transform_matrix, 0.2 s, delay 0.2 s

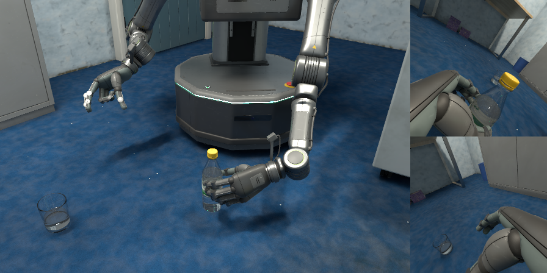R 318 -516 254, 76 -1 -65, -6 -100 -5, 103, tips 18 -6 148, 28 113 150, 7 117 149, -12 48 79, -25 46 71. L 564 -160 116, -57 -70 -42, -78 63 0, 53, tips 19 -23 148, 25 -93 149, 5 -94 149, -15 -89 144, -33 -92 130. Camera 1418 -242 772, -86 5 -51, 6 100 0
right matrix: 0.652 -0.062 0.756 0.318 -0.078 -0.997 -0.014 -0.516 0.754 -0.049 -0.655 0.254; gripper: 0.103; thumb: 0.018 -0.006 0.148; index: 0.028 0.113 0.150; middle: 0.007 0.117 0.149; ring: -0.012 0.048 0.079; little: -0.025 0.046 0.071
left matrix: -0.264 -0.775 -0.574 0.564 -0.330 0.632 -0.701 -0.160 0.906 0.004 -0.423 0.116; gripper: 0.053; thumb: 0.019 -0.023 0.148; index: 0.025 -0.093 0.149; middle: 0.005 -0.094 0.149; ring: -0.015 -0.089 0.144; little: -0.033 -0.092 0.130

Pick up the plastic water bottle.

right matrix: 0.754 0.021 0.656 0.432 -0.036 -0.997 0.074 -0.461 0.656 -0.079 -0.751 0.263; gripper: 0.079; thumb: 0.018 0.003 0.148; index: 0.028 0.096 0.149; middle: 0.007 0.099 0.149; little: -0.025 0.046 0.072
left matrix: -0.243 -0.815 -0.526 0.576 -0.343 0.580 -0.739 -0.161 0.907 0.001 -0.420 0.137; gripper: 0.035; thumb: 0.020 -0.053 0.140; index: 0.024 -0.073 0.145; middle: 0.005 -0.084 0.147; ring: -0.014 -0.083 0.143; little: -0.033 -0.090 0.130
